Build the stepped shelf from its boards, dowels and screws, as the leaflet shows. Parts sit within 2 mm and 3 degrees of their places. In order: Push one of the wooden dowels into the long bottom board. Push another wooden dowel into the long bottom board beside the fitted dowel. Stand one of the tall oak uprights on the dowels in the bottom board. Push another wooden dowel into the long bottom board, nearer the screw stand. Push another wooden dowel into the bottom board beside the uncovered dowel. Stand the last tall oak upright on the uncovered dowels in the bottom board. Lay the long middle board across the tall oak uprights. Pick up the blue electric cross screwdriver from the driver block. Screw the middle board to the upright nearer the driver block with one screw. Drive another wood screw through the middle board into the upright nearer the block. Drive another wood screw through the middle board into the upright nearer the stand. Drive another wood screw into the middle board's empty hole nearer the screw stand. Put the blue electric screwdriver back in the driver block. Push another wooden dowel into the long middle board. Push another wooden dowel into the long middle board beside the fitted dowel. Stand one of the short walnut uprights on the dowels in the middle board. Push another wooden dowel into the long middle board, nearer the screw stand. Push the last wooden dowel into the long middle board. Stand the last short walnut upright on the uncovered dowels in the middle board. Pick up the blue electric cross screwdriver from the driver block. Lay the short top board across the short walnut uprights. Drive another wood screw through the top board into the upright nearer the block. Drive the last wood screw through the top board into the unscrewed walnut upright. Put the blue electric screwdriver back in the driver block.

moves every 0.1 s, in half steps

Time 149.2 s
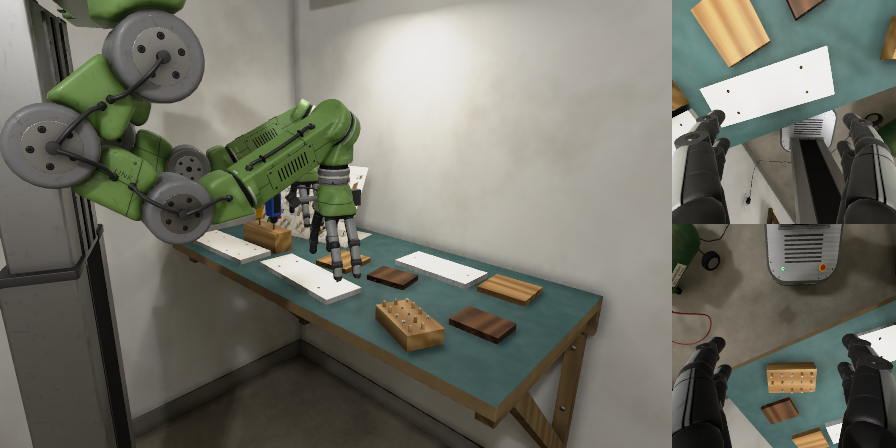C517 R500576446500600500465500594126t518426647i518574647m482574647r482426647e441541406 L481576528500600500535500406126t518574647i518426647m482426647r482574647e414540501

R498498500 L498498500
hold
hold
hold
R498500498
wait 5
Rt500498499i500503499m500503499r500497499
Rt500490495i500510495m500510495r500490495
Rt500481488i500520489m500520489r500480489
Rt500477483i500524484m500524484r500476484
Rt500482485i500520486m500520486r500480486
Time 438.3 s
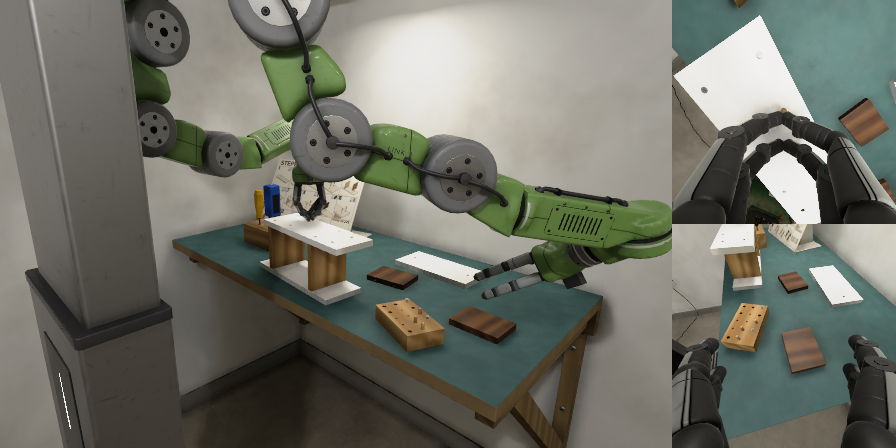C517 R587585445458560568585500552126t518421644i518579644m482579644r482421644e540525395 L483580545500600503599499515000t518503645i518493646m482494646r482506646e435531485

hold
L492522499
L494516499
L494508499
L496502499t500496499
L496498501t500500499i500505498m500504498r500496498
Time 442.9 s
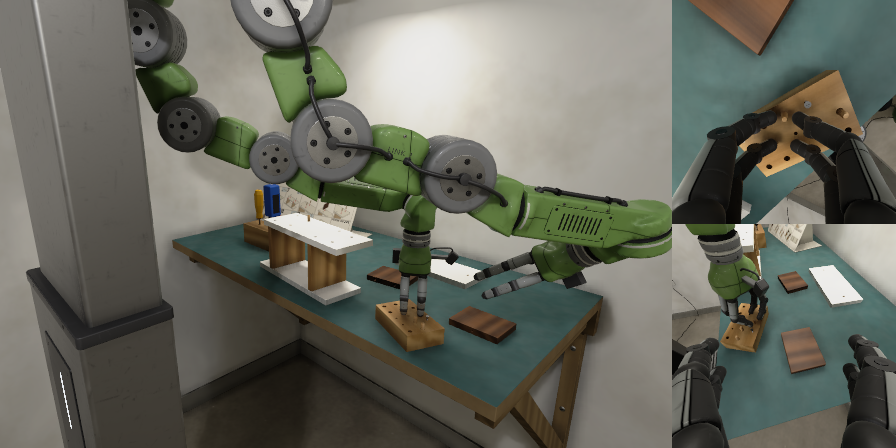C517 R588585445458560568585500552126t518421644i518579644m482579644r482421644e540525395 L545614470500600500481500402016t518516647i518484647m482485647r482516647e471530465

hold
hold
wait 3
L498498502t500497500i500503500m500503500r500497500
Lt500495500i500506500m500505500r500495500
L498498500t500495500m500505500r500495500
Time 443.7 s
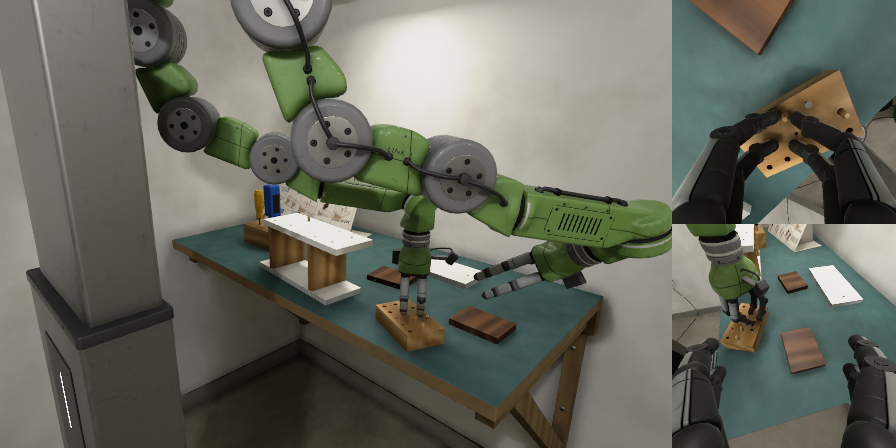C517 R588585445458560568585500552126t518421644i518579644m482579644r482421644e540525395 L545615470500600500481500402009t518513647i518487647m482487647r482513647e470530465

Lt500495500i500506500m500505500r500495500
Lt500495500i500506500m500505500r500495500
Lt500499500i500501500m500505500r500495500
Lm500505500r500495500
Lt500495498i500507497m500504498r500496498
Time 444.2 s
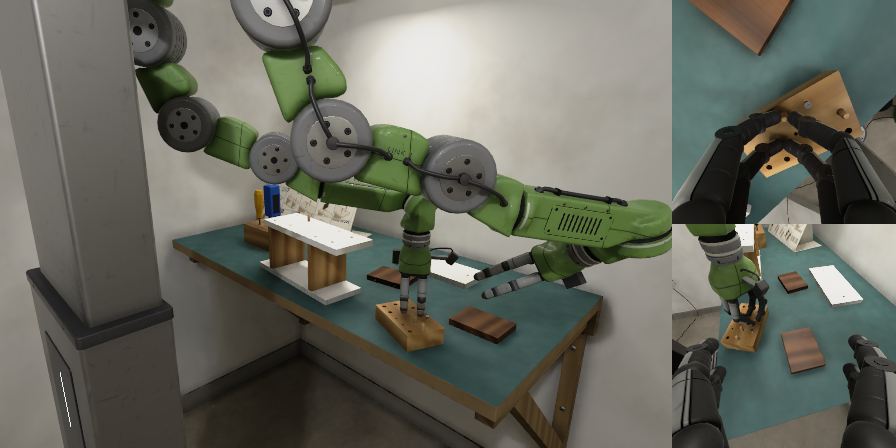C517 R588585445458560568585500552126t518421644i518579644m482579644r482421644e540525395 L545614470500600500481500402006t518511647i518489648m482493647r482507647e471530465

Lt500491496i500513494m500508495r500492495
Lm500509495r500491495
Lt500491497i500513495
Lt500492497
hold
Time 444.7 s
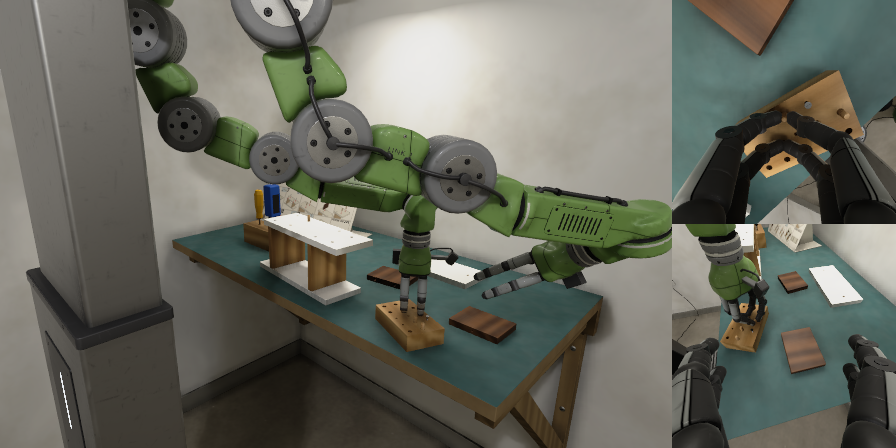C517 R588585445458560568585500552126t518421644i518579644m482579644r482421644e540525395 L545615470500600500481500402003t518509647i518490647m482494646r482506646e471530465

hold
L498494502
L498492502
L496492499
L496494499
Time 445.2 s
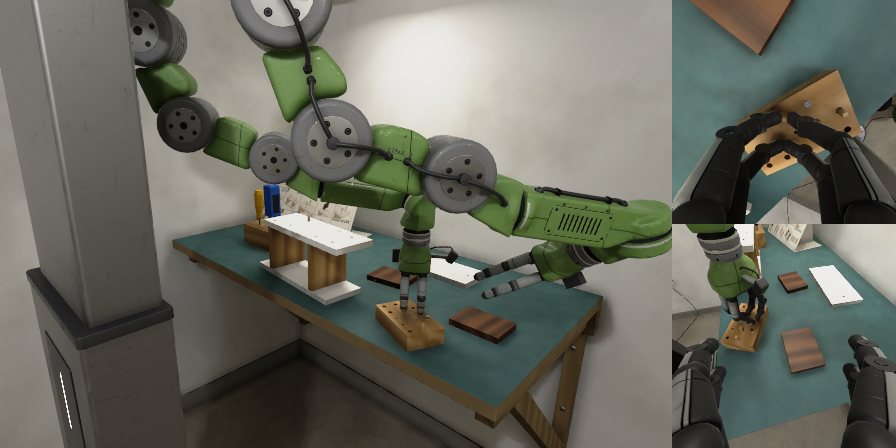C517 R588585445458560568585500552126t518421644i518579644m482579644r482421644e540525395 L545614470500600500481500402003t518509647i518490647m482494646r482506646e470530465

hold
hold
hold
L498494500
L498488500
L496478499
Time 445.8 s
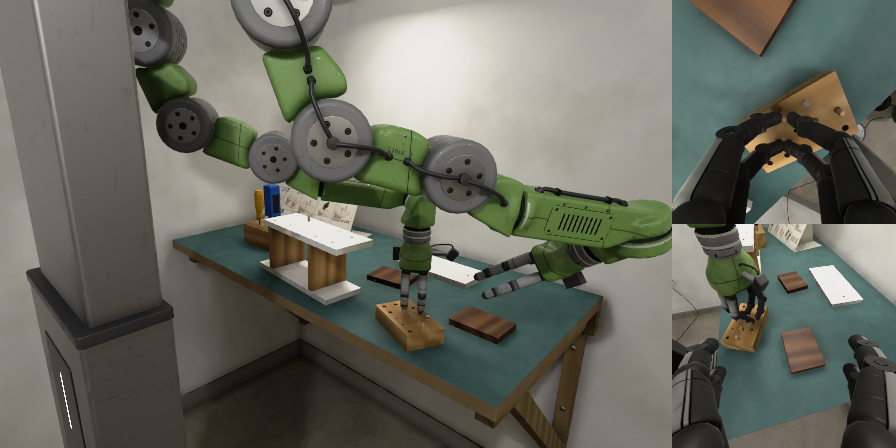C517 R588586445458560568585500552126t518421644i518579644m482579644r482421644e540525395 L545612470500600500481500402003t518509647i518490647m482494646r482506646e470529465

L496472501
L496464501
L493456503
L486456510502496500500
L479458516502490500500
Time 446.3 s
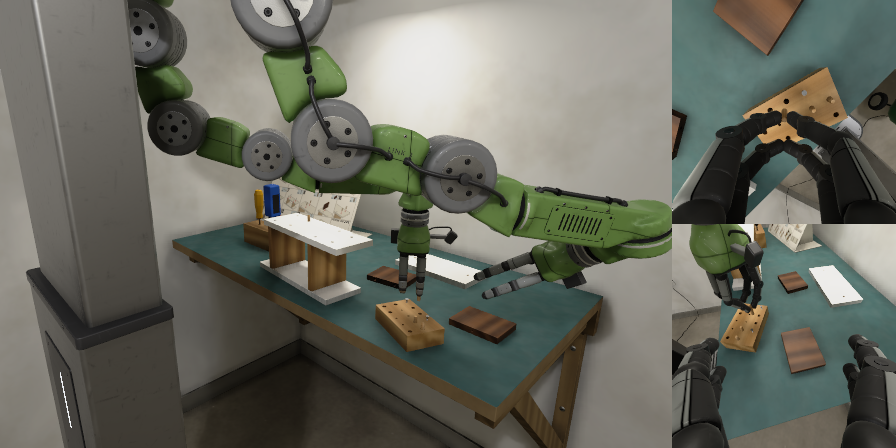C517 R588585445458560568585500552126t518421644i518579644m482579644r482421644e540525395 L543602471500600501483501402003t518509647i518490647m482494646r482506646e467528465

L469460525500486502500
L462460530500484502500
L457462535502482502500
L453464536502480502500
L453464536502478502500
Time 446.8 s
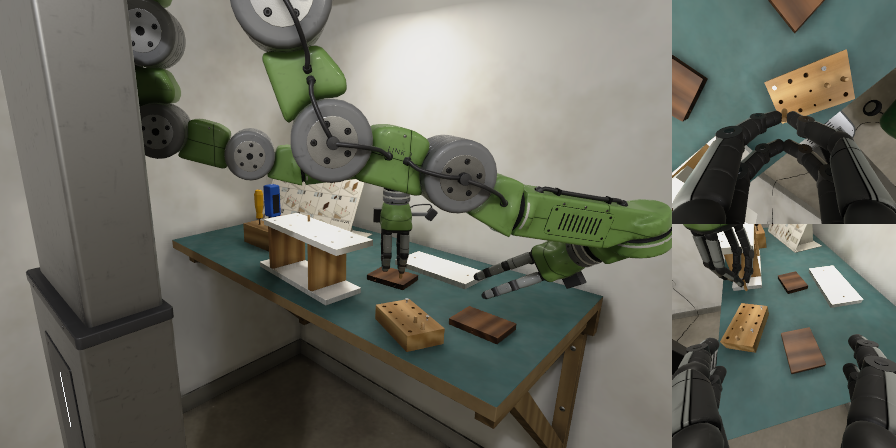C517 R588585445458560568585500552126t518421644i518579644m482579644r482421644e540525395 L533592480500600501499501400003t518509647i518490647m482494646r482506646e458528467

L451464536502478502500
Re502502500 L451464534500478502500e468488508
L451464534500480502500
L449464533502480502500
L448466531502480502500
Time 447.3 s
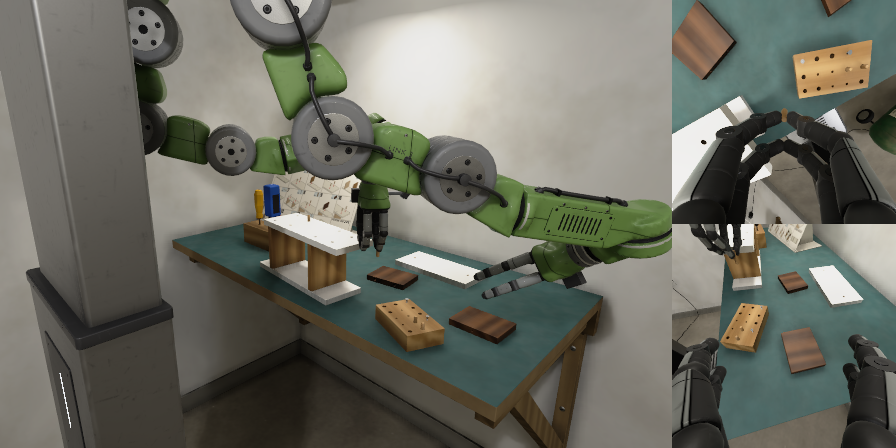C517 R588585445458560568585500552126t518421644i518579644m482579644r482421644e540526395 L521583489499600501518501402003t518509647i518490647m482494646r482506646e448526469

L449464531502478502500
L450464529500478502500
L448462529500478502500
L446464529502480502500e473496501
L448466529502478502500e475502502
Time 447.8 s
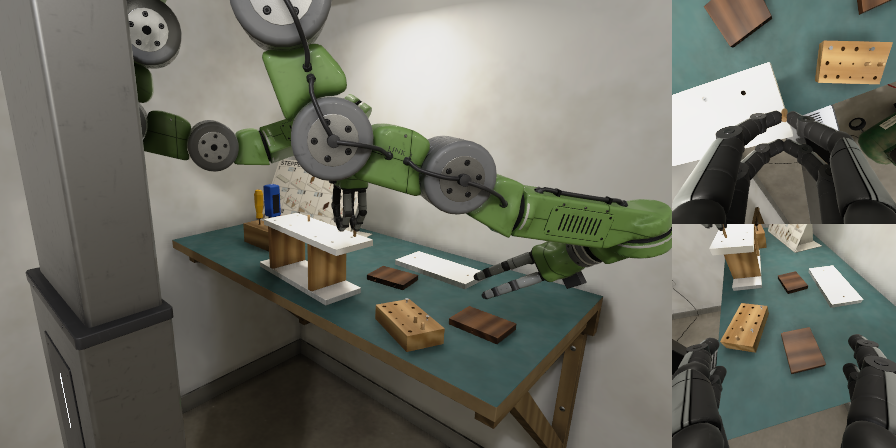C517 R588586445458560568585500552126t518421644i518579644m482579644r482421644e540526395 L507573496498600501537502407003t518509647i518490647m482494646r482506646e438524469

L448470531500478502500e477504502
L449476535500478502500e479502504
L450484540500476502500e483504505
L453494544500476502500e485506505
Re504492501 L454502549502474500500
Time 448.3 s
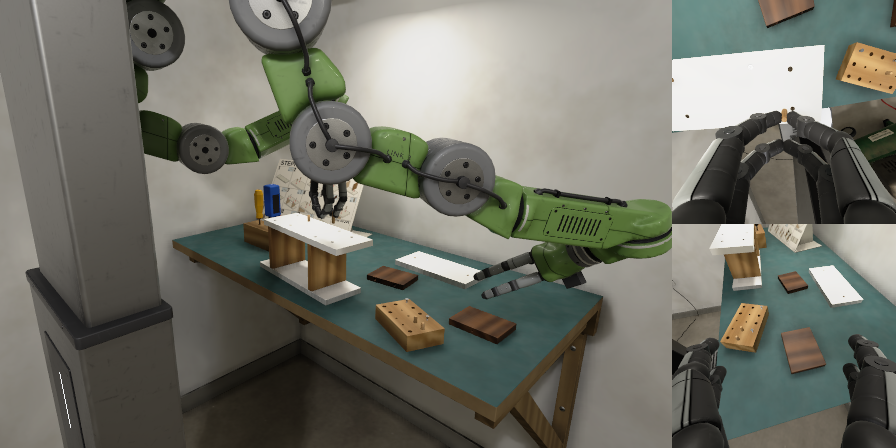C517 R588585445458560568585500552126t518421644i518579644m482579644r482421644e539527395 L495569506498600500556501417003t518509647i518490647m482494646r482506646e432526470

L454506551502474500500
L454506552500472500500
L452508550500472500500
L452508550502472500500
L452506548502472500500
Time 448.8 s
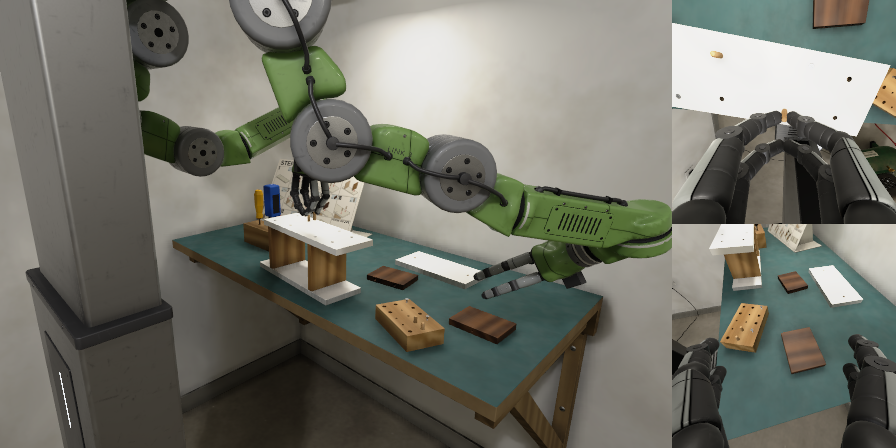C517 R588585445458560568585500552126t518421644i518579644m482579644r482421644e540525395 L483571520498600500575502434003t518509647i518490647m482494646r482506646e428527471

L452504548500472500500
L451506548500472500500
L451506546500472498500
L456508543502472498500
L459512537502476498500
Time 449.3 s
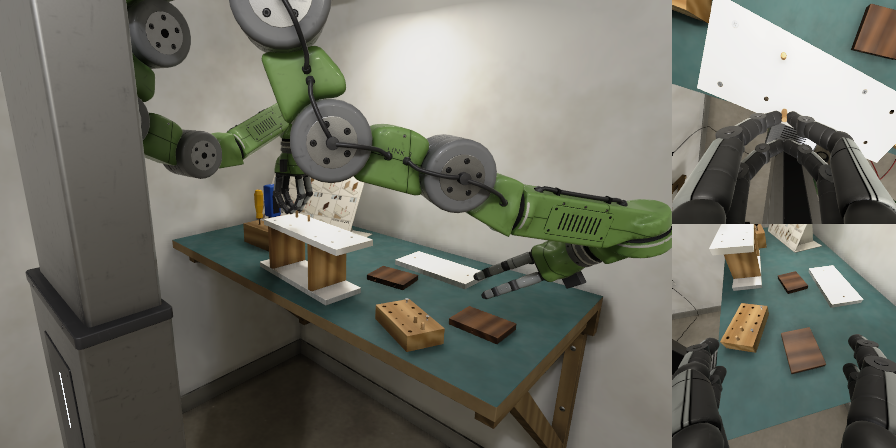C517 R588585445458560568585500552126t518421644i518579644m482579644r482421644e540525395 L472573532499600500589500455003t518509647i518490647m482494646r482506646e426529473

L468512529502482500500
L476512520500486500500
L486512510500492500500
L493512503
hold
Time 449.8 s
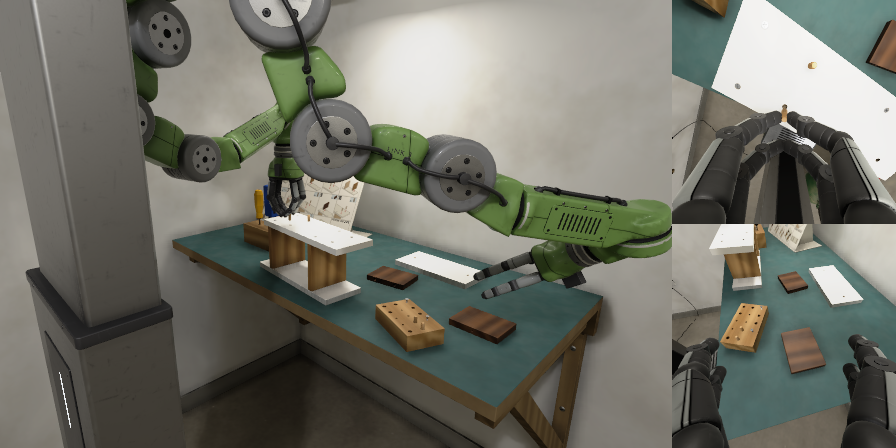C517 R588585445458560568585500552126t518421644i518579644m482579644r482421644e540525395 L468576536499600500593500463003t518509647i518490647m482494646r482506646e425531474

L498500500
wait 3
L498500500
L498500498
L498500498
hold
hold
L496502499
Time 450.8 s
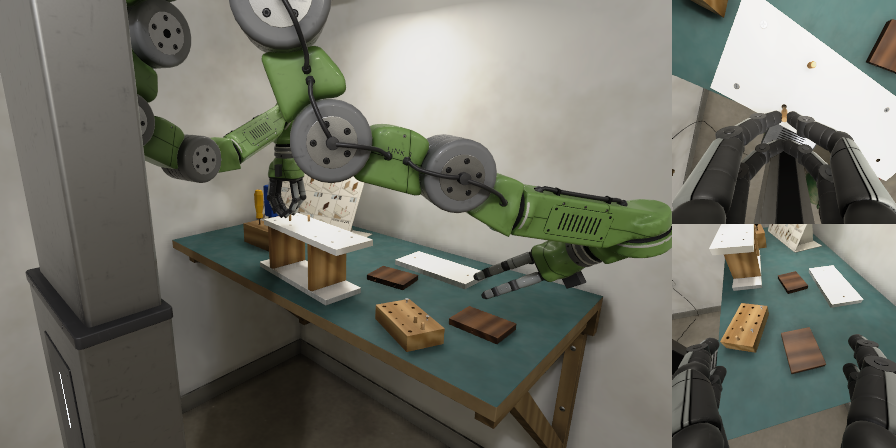C517 R588585445458560568585500552126t518421644i518579644m482579644r482421644e540525395 L468576536499600500593500463003t518509647i518490647m482494646r482506646e425532474

L496506499
L498508500500498498500
L498510502
L498512502
L498514500
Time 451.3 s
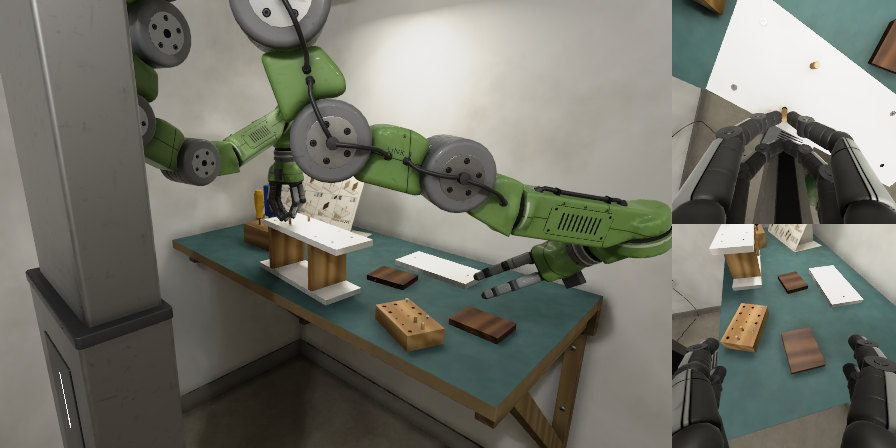C517 R588585445458560568585500552126t518421644i518579644m482579644r482421644e540525395 L468579536500600500593500464003t518509647i518490647m482494646r482506646e425533474

L498510500
L496508499
L496506499
hold
L496504499
hold
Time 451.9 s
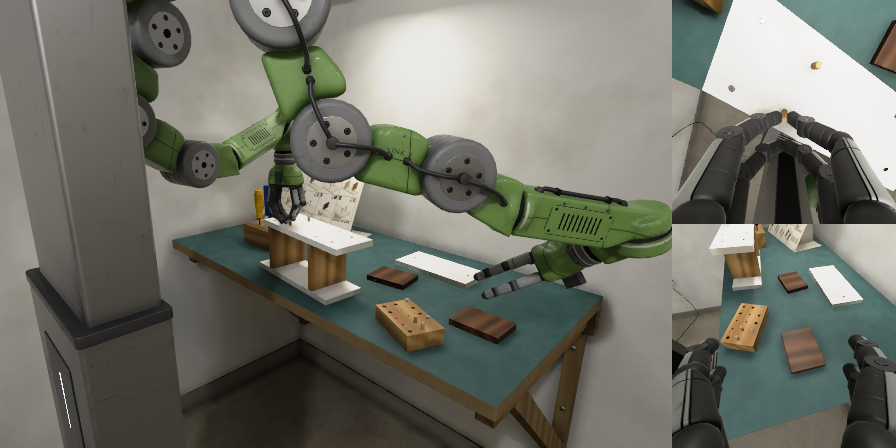C517 R588585445458560568585500552126t518421644i518579644m482579644r482421644e540525395 L468580536500600500593500464003t518509647i518491647m482494646r482506646e425534474

hold
L498500500500500500500
hold
hold
hold
L498500500
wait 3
Li500511496m500507497r500493497
Lt500496498i500505498m500503498r500497498
L496502499t500501500i500501500m500499500r500501500
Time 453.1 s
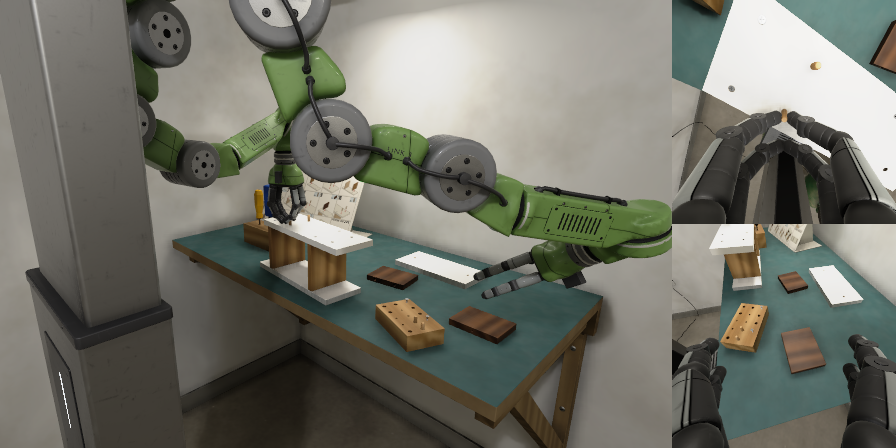C517 R588585445458560568585500552126t518421644i518579644m482579644r482421644e540525395 L468580536500600500593500464004t518510647i518490647m482494646r482506646e425534474

L496504499i500499500m500498500r500502500
Lt500502500i500498500m500497500r500503500
Lt500502500i500498500m500497500r500503500
Lt500503500i500497500m500496500r500504500
L498498500t500503499i500496499m500495500r500505500
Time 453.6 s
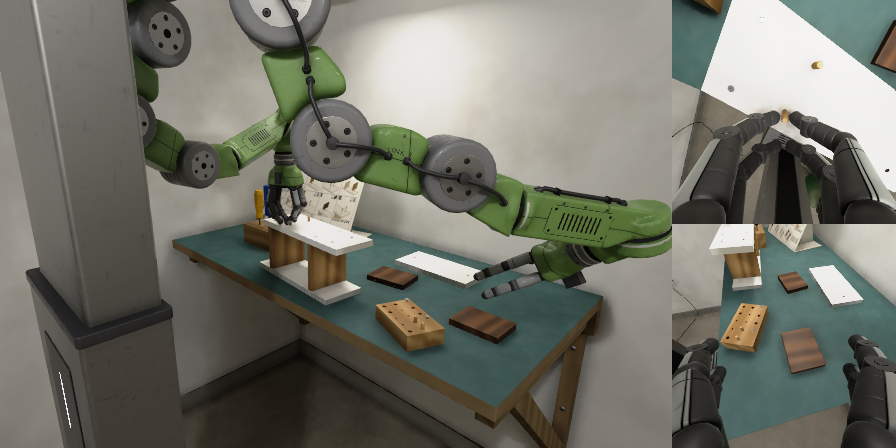C517 R588585445458560568585500552126t518421644i518579644m482579644r482421644e540525395 L468581536500600500593500464010t518514647i518487648m482490646r482511646e424534474

Li500497499
Lm500497501r500503501
hold
L498498500t500499500
L498496500
L498492500i500501500
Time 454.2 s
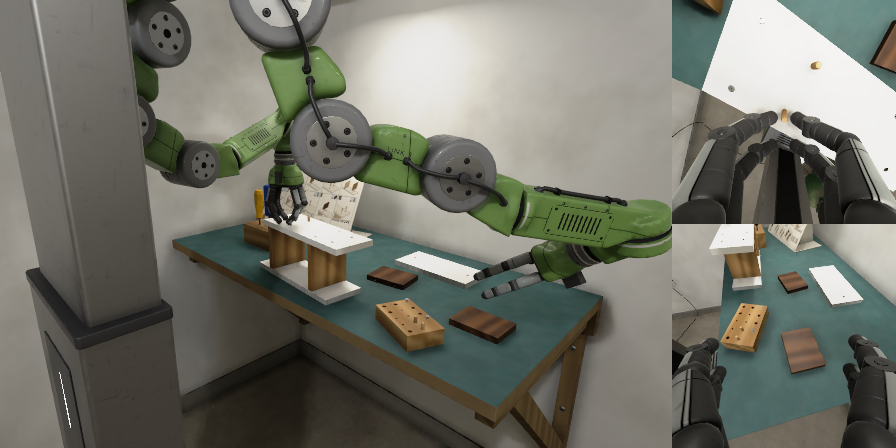C517 R588585445458560568585500552126t518421644i518579644m482579644r482421644e540525395 L468580536500600500593500464013t518514646i518485647m482486647r482515647e424534474

L498486500m500501500
L498482500t500496500i500505500m500505500r500495500
L498482500i500505500
L498486500t500496500i500505500m500505500r500495500
L498492500t500496500i500505500m500505500r500495500
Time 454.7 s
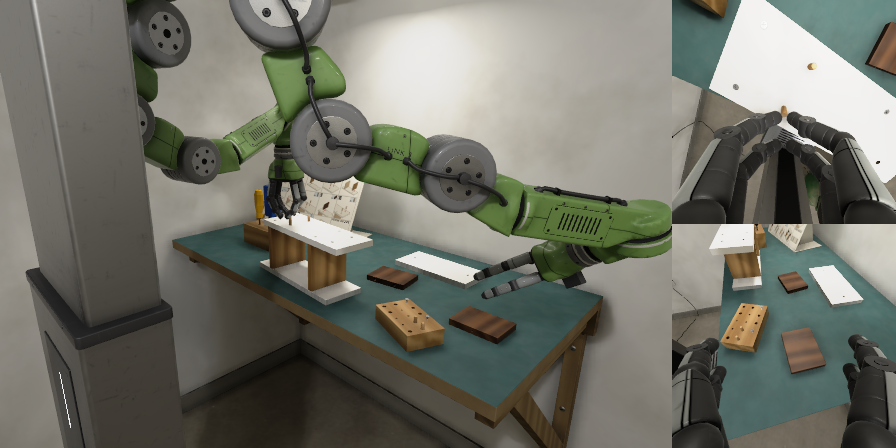C517 R588585445458560568585500552126t518421644i518579644m482579644r482421644e540525395 L468577536500600500593500464004t518510646i518490647m482491647r482510647e425532474

Lt500496500i500505500m500505500r500495500
L498500502t500496500i500505500m500505500r500495500
L496504499t500499500i500502499m500502499r500498499
L496506499t500496498i500508496m500508496r500492496
L496508499t500493497i500512495m500512495r500488495
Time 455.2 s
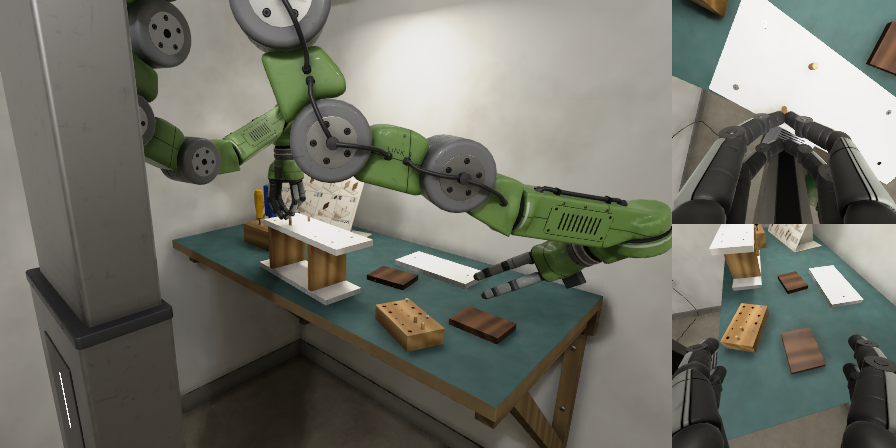C517 R588585445458560568585500552126t518421644i518579644m482579644r482421644e540525395 L468577536500600500593500464000t518507646i518494646m482494647r482506646e425533474

L498512500t500496499i500506498m500507498r500494498
L498514498m500506498r500494498
L496516497t500494498i500509497m500510496r500491496
L496520497t500494497i500510496m500511495r500489495
L496524497t500493497
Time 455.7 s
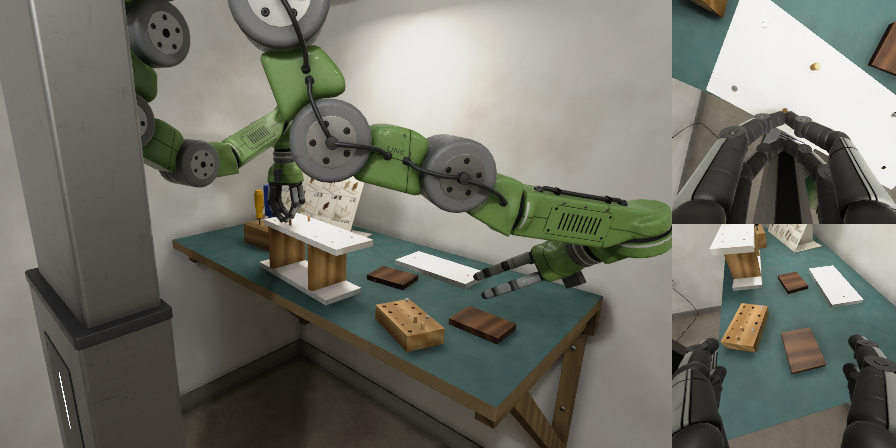C517 R587585445459560568585500552126t518421644i518579644m482579644r482421644e540525395 L468579536501600502593500464000t518506647i518495646m482495647r482506647e424534474

L497526495t500494498i500508497m500509496r500490496
L497526495
L495526495t500495498
L495526495
L495526495
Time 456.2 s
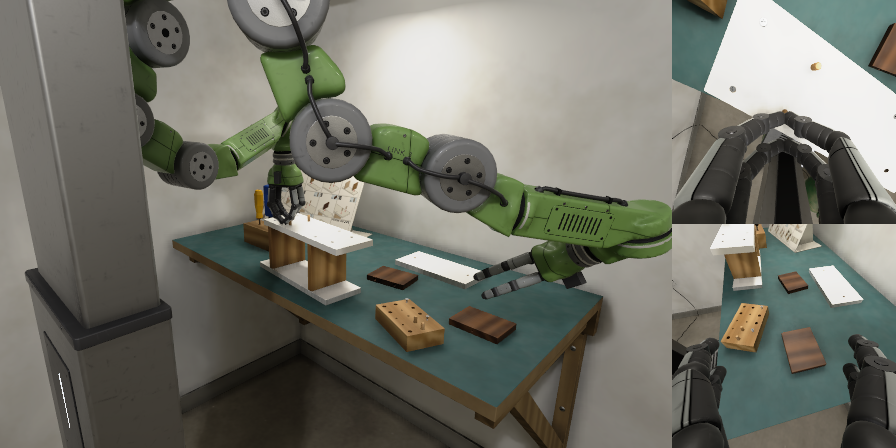C517 R587585445458560568585500552126t518421644i518579644m482579644r482421644e540525395 L468580536501600503593500464000t518505646i518495645m482495647r482506647e424535473

hold
hold
R499502508497492493500 L496520497
R497508514497484485500 L496516497
R496514524495470473500 L498508498
R494520533493458462500 L498504500
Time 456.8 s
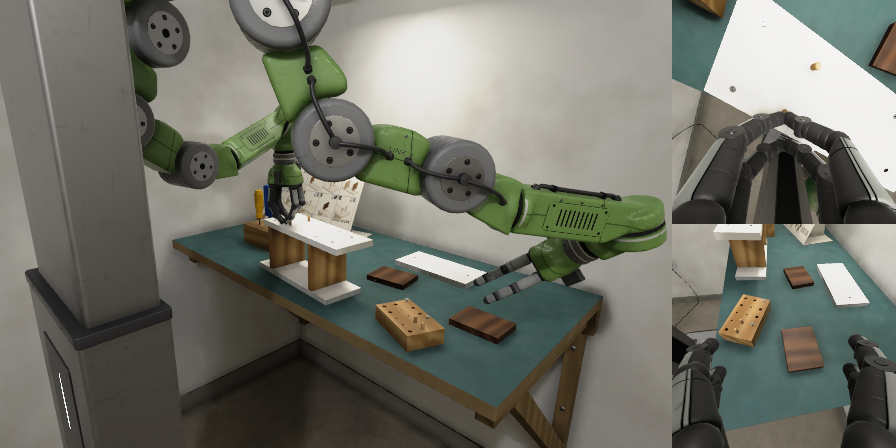C517 R587588447457566562578492562126t518421644i518579644m482579644r482421644e540526398 L468580536501600502593500464000t518505646i518495646m482495647r482506647e424535473

R493524539490446453500 L498500500t500499499i500504498m500505497r500495497
R493528539491440451500 L498496500t500505500i500496500m500496499r500503499
R491528539491436451500 L498496500t500509500i500490500m500490499r500509499
R491528537490434453500 L498494500t500509501i500490501m500490500r500509500
R491528537492434456500 L496492497
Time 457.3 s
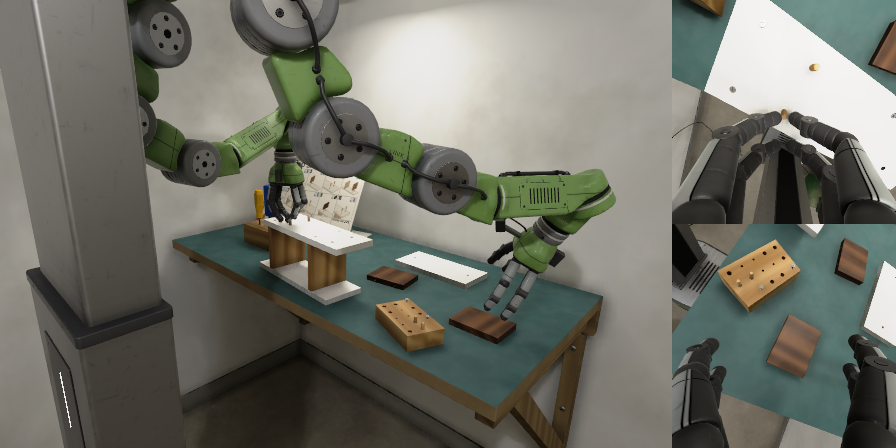C517 R586596457464587533526475593126t518421644i518579644m482579644r482421644e537530409 L468579536500600500593500464010t518514646i518488646m482487646r482512646e425534474

R490528535492432458500 L496490497
R490528535492432458500 L502484500m500499500
R490528535489432459500 L508482501t500496500i500502500m500503500r500497500
R490530535488432463500 L523482508t500494500i500505500m500505500r500495500
R490530533488434465500 L540486514
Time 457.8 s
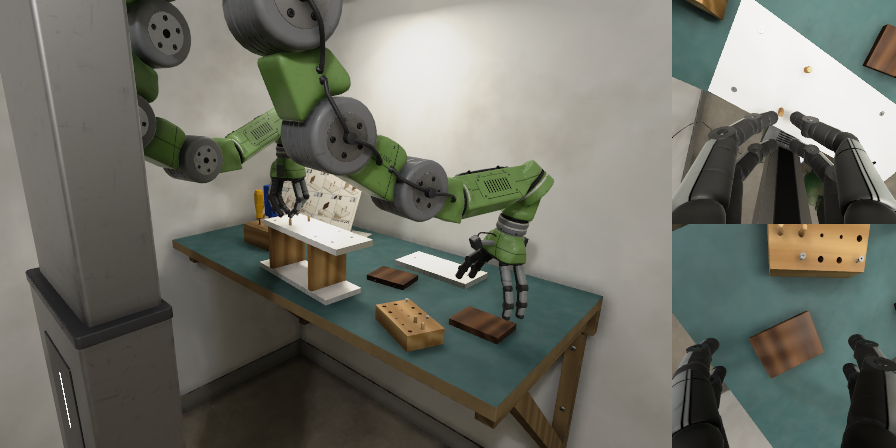C517 R584604465485599508459486590126t518421644i518579644m482579644r482421644e529536419 L470576537500600500593500464010t518513647i518486647m482486647r482513647e426532476

R493530525491446472500 L552494518t500494500i500505500m500505500r500495500
R495528517493460480500 L554500518t500494500i500505500m500505500r500495500
R496522509496478489500 L544502514500500500500t500495500i500505500m500505500r500495500
R498516502499490494500 L531502508i500505500m500505500r500495500
L514500503t500496498i500504498m500504498r500496498
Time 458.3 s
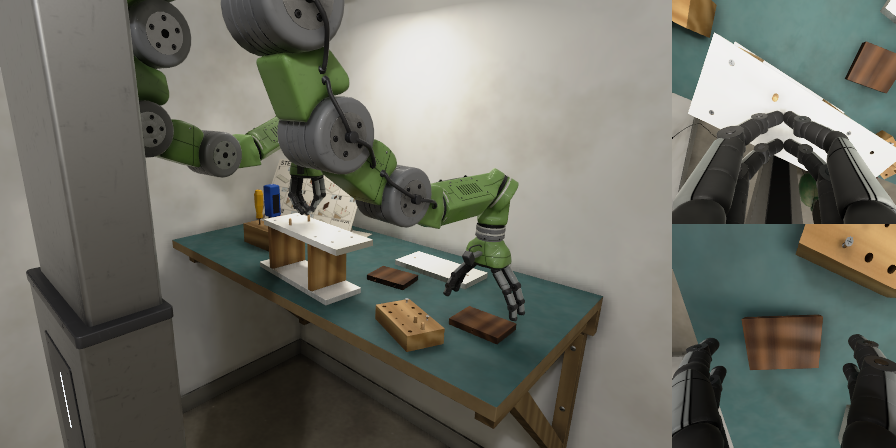C517 R584611470500600500431500573126t518421644i518579644m482579644r482421644e524539421 L482576541499600500593501464000t518506647i518492647m482493647r482507647e434530483

R496500497 Lt500492497i500510496m500509496r500491496
Lt500495497i500506497m500506497r500495497
Lt500495498m500505498r500495498
Lt500496498
hold
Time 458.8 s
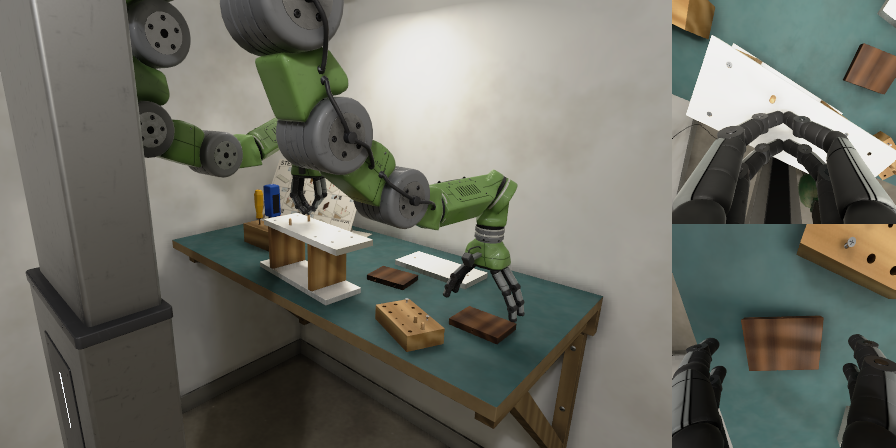C517 R584611470500600500431500572126t518421644i518579644m482579644r482421644e524539421 L483575541500600500593500464000t518505647i518493647m482494646r482506646e435530483

R500502500
R498508498 Lt500496498
R498518498 Li500505498
R498528498 Lr500496498
R498536498 Lt500497498m500504498
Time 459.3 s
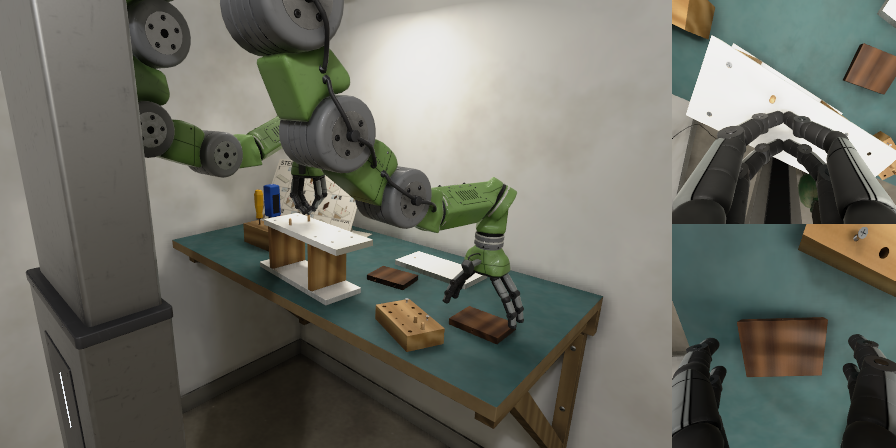C517 R584616469500600500431500572126t518421644i518579644m482579644r482421644e524539422 L483575541500600500593500464000t518505647i518493647m482494646r482506646e435530483

R499538496498500500500
R498534498
R498526500
R498518500
R498510498 Li500504498
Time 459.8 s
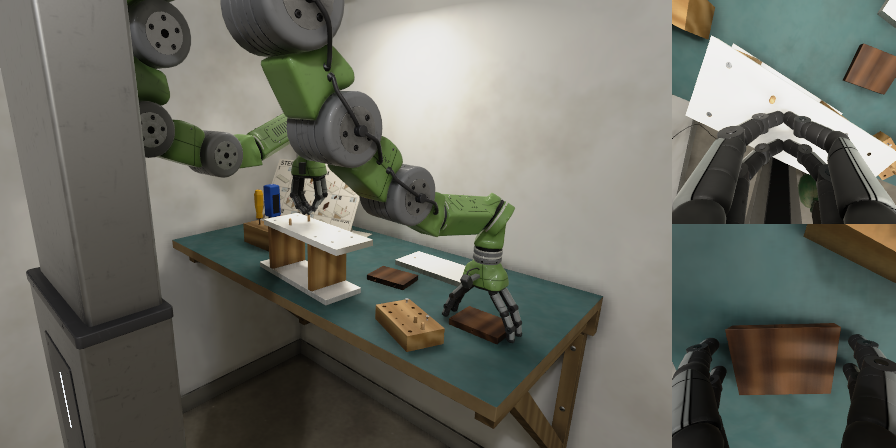C517 R584624469500600499431500572126t518421644i518579644m482579644r482421644e526539423 L483575541500600500593500464000t518505646i518493647m482494646r482506646e435530483

R498504498
hold
hold
Rt500503502i500496502m500498501r500503502
Rt500509503i500490503m500493503r500508503
Rt500512503i500487503m500489503r500512503 Lt500497498
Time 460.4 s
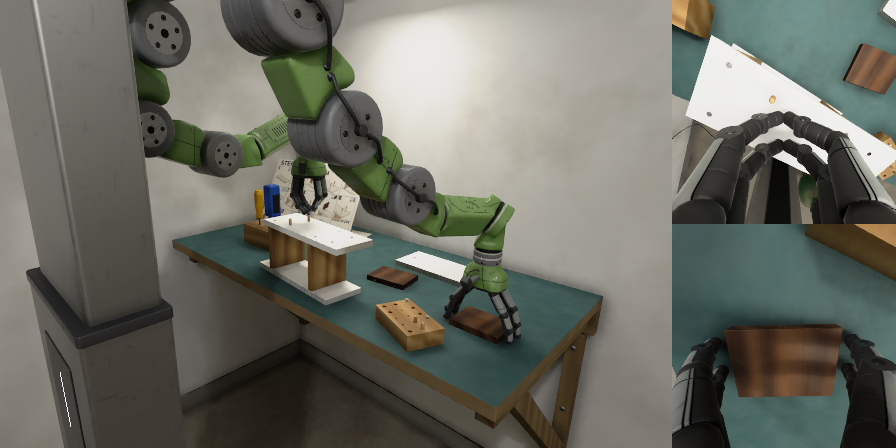C517 R584624469500600499431500572126t518426646i518573646m482575645r482426646e526539423 L483575541500600500593500464000t518505646i518493646m482494646r482506646e435530483

Rt500510501i500489501m500490502r500512501
Rt500505500i500489500m500490501r500511500 Lr500497498
Ri500498500m500489500r500506500 Lt500497499m500503498
Rt500506503i500477504m500477504r500523504
Rt500525505i500451500m500453501r500550501
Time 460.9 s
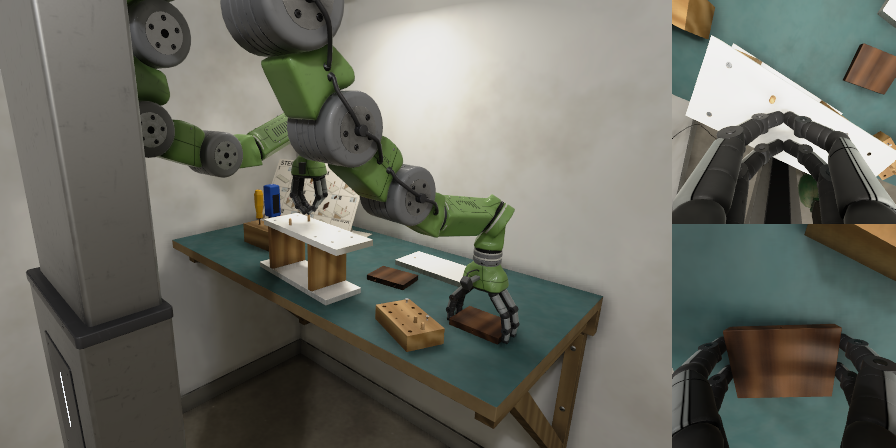C517 R584624469500600499431500572116t518432647i518564647m482564647r482433646e526539423 L483575541500600500593500464000t518506646i518493646m482493646r482506645e435530483

Rt500542503i500431490m500433492r500571491 Lt500497499
Ri500434490
Rm500435492 Li500503498
Lt500498498
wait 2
R498494498 Li500503499
R498486498
R498472500502500500500
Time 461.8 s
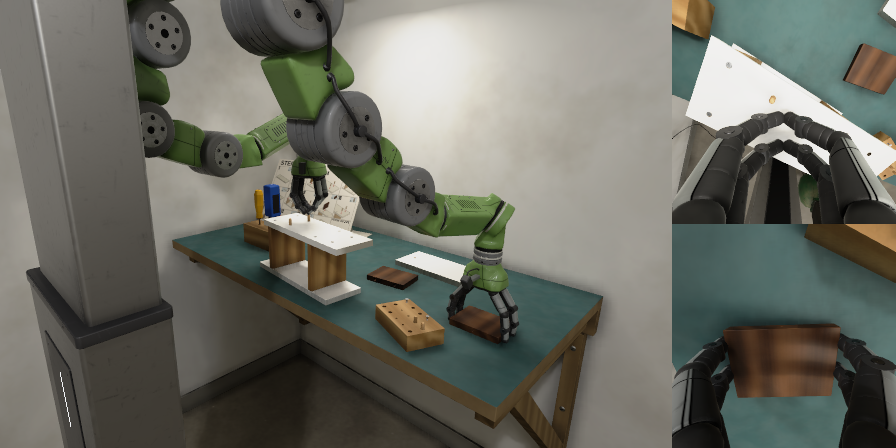C517 R584623469500600499431500572113t518434648i518563647m482563648r482434647e526539423 L483575541500600500593500464000t518506645i518493646m482493646r482506645e435530483

R494460501504502503500
R485452503506510509500
R476448510511520516500
R464450518517532528500
R453454522522540537500
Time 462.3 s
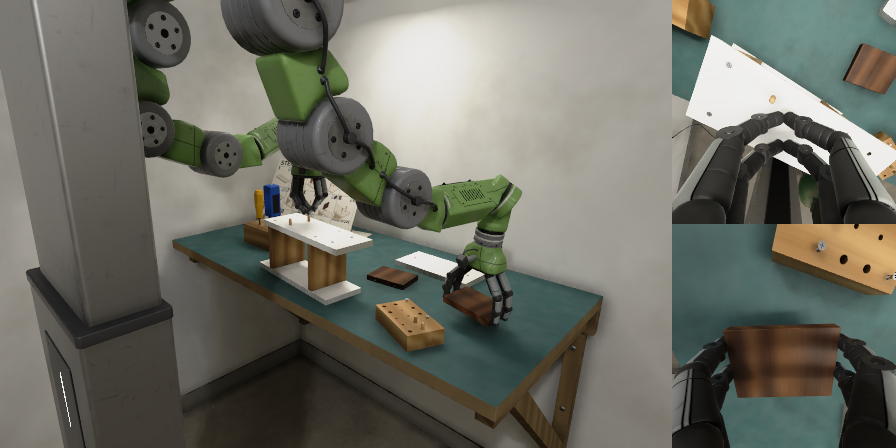C517 R579612472489599509442487581113t518434648i518563647m482563648r482434647e524539420 L483575541500600500593500464000t518506645i518493646m482493646r482506645e435530483

R444454526523544543500 Lt500497499
R440454528522548549500
R438456527520548555500e505498485
R438456527518546556500i500434490r500571489e503504484
R440456530516544558500e499502486
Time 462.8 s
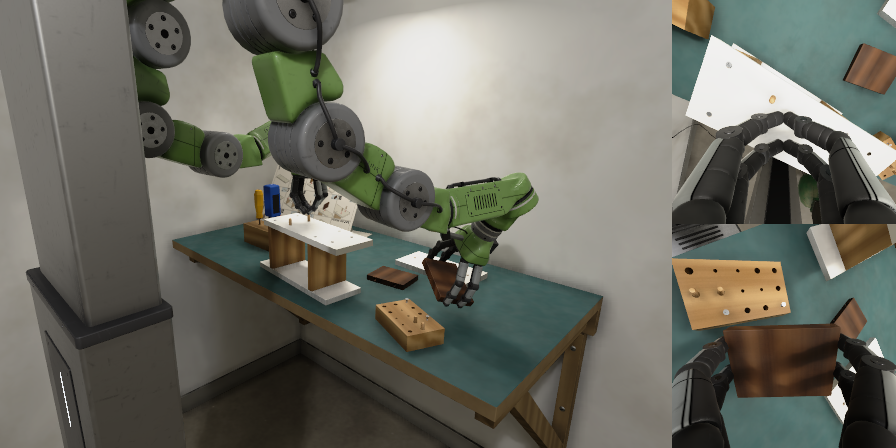C517 R563600480459583537492456590113t518434648i518563647m482563648r482434647e524539415 L483575541500600500593500464000t518506646i518493646m482493646r482506645e435530483

R440456530513542559500
R438460529513538563500
R436460529511536563500
R436458529510534565500
R436458529510530569500
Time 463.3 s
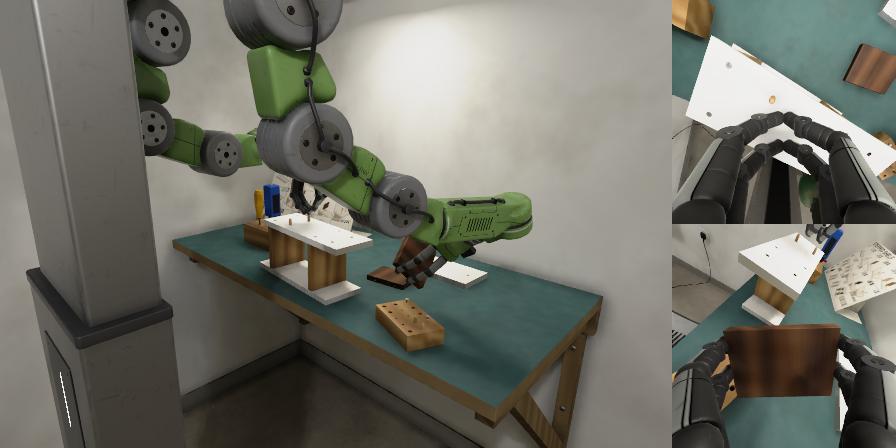C517 R546589489439550562546459579113t518434648i518563647m482563648r482434647e520540411 L483575541500600500593500464000t518506646i518493646m482493646r482506645e435530483

R435458531508526569500
R435460531508524569500
R442464528506520564500
R449468521506514556500
R463476515507510542500
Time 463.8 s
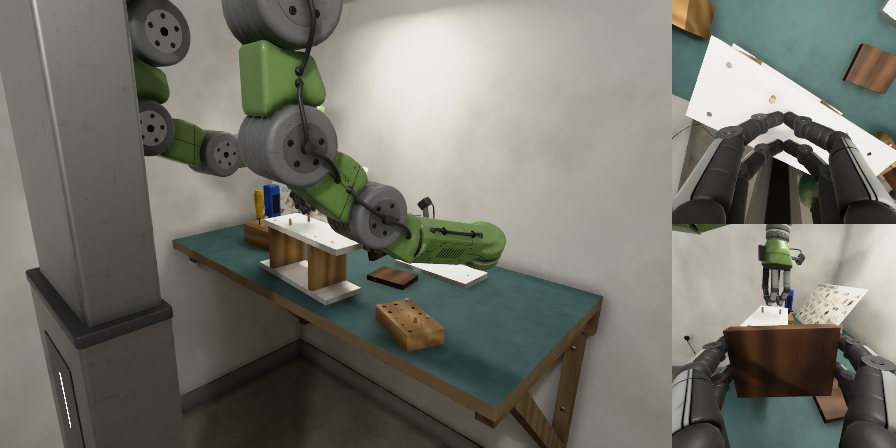C517 R531578497436509576576492565113t518434648i518563647m482563648r482434647e512544409 L483575541500600500593500464000t518506646i518493646m482493646r482506645e435530483

R476486510505506525500
R487492504502502513500
hold
hold
hold
R498494498e504494503 L498494498
